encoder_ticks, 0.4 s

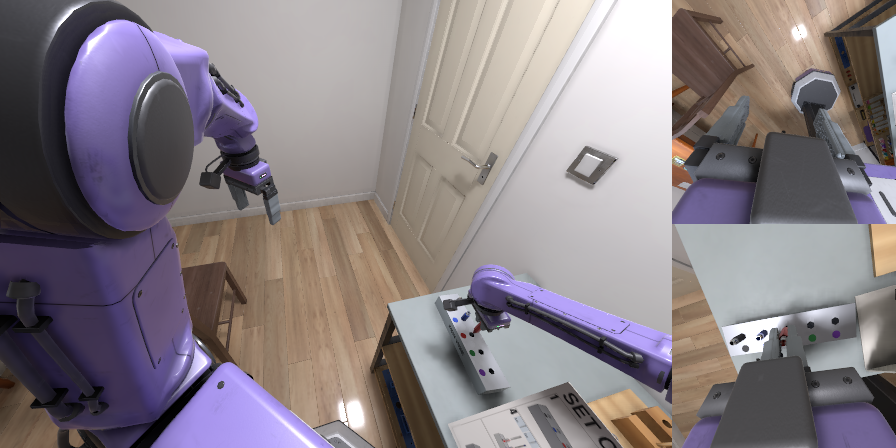R joints 98 27 59 89 -76 -86 143, 566 -173 135, 21 -28 -94, -80 -61 0, 12. L joints 170 -14 -38 113 42 -81 -21, 382 411 422, 0 0 -100, 0 -100 0, 94. Torso joints 796. Base. Camera 122 42 758, 63 37 -68, 51 -86 0
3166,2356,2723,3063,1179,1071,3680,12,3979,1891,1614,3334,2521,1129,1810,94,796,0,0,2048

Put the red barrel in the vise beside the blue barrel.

3109,2332,2708,3020,1127,1121,3674,0,3979,1891,1615,3332,2522,1126,1813,94,796,0,0,2048
